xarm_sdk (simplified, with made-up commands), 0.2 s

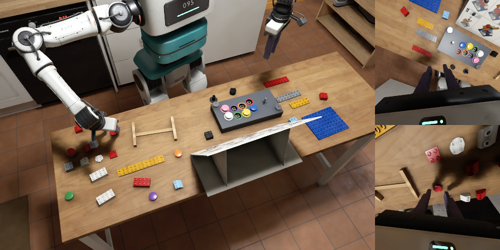R 204 -440 41, -32 28 -91, -67 -74 0, 43. L 380 250 232, 0 0 -100, 30 -95 0, 37. Base. Camera 928 -543 1046, -46 31 -83, 57 82 -1
right.set_servo_cartesian([204.3, -439.5, 40.6, 179.7, 25.0, -42.5])
right.set_gripper_position(285)
left.set_servo_cartesian([380.2, 250.1, 232.3, 179.8, 0.1, 17.7])
left.set_gripper_position(245)
base.move(0.0, 0.0, 0.0)

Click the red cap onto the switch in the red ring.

right.set_servo_cartesian([204.6, -439.0, 26.5, 179.8, 25.0, -42.4])
left.set_servo_cartesian([380.2, 250.0, 232.3, 179.8, 0.1, 17.7])
base.move(-0.2, 0.0, 0.0)
